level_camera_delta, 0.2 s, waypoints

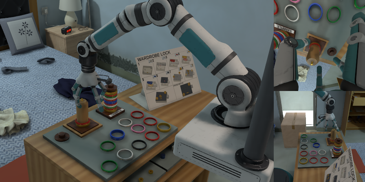R -180 718 1251, 0 100 0, -96 0 -29, 92, tips 0 -54 146, 111 -36 131, 32 44 147, -32 44 147, -111 -36 131. Base. Camera 908, 2 47 88, 100 -5 0

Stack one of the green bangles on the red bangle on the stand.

R530521467500500499501t500500500i500500500m500500500r500500500l500500500 B500500500
